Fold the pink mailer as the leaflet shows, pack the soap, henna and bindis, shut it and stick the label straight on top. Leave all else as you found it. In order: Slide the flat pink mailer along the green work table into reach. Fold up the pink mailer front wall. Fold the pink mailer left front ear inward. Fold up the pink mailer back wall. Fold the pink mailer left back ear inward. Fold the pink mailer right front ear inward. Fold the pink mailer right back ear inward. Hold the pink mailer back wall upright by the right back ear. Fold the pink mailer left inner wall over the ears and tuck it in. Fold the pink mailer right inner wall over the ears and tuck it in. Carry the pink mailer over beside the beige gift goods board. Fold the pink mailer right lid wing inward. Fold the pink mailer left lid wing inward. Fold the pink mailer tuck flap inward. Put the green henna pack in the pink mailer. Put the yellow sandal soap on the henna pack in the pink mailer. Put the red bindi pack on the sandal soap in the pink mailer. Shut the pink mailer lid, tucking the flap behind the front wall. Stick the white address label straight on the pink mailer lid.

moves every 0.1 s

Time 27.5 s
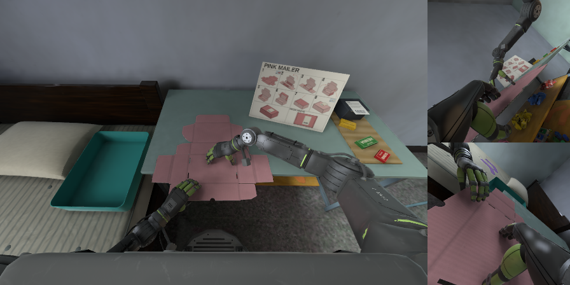C553 R506661340497600502400497508096t515488623i521605624m505604625r487607622l472604602e586597291 L477665305550565557457576451065t515493624i521413626m504413625r488413622l473411609e400617216 E500553

Rm498509500 L498477505499498501500
L498473504498498501500
Rm498507500 L500471505498497502500
R502512497 L500471509498495502500t499498500
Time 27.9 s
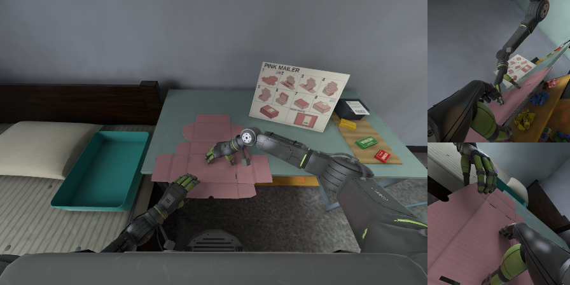C553 R506661340498600502400497508096t515488623i521605624m503610625r487607622l472604602e586597291 L477654306547568557457574448069t516497624i521413626m504413625r488413622l473411609e399615212 E500553

R502512497m500503500 L501472515498491502500t498496500
R502513497m500501501 L501476519496488502500t498494500
Rt500499499m501501501 L500480522494486503500t499493501
Rt500500499m501500501 L499485525493486504500t499491501
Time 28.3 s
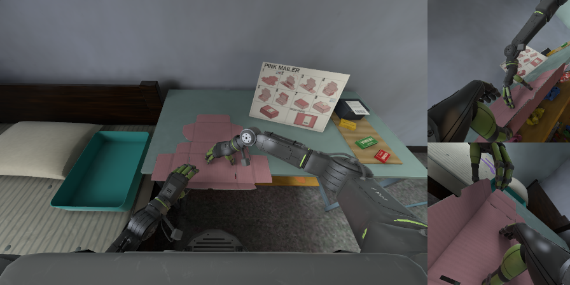C553 R506661340498600502400498508096t515488623i521605624m502610625r487607622l472604602e586597291 L476645313535572559464569437071t515499624i521413626m504413625r488413622l473411609e411619206 E500553

Rm502499501 L499489527492486505500t499490501
Rt501502500m502498502 L499493529491485505500t498488500
R503513497t501503501m502497502 L499498530490486504500t498488500
Rt500504501m502496502 L499503530489487504500t498488500e545514526
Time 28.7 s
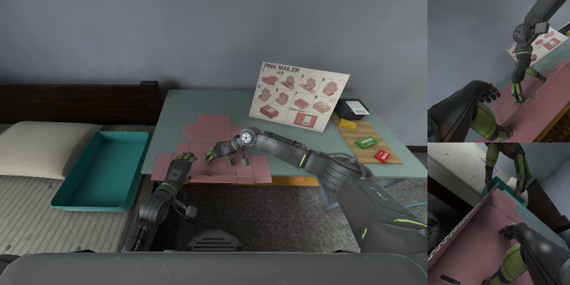C553 R506661340498600502400498509096t516488622i521605624m502611624r487607622l472604602e586597292 L475643324518582554475557422068t516496624i521413626m504413625r488413622l473411609e435627209 E500553

Rt500505501m503495502 L499507530489488504500t498489500e532511532
Rm503494503 L499512529490490503500t498489500e522509533
Rt500504501m503492503 L496513521492493502500t499495500m500501500r500505500l500505500e507506527
Rm503491503 L490508505493497502500t500491500i500504500m500503500r500503500l500503500e486503514
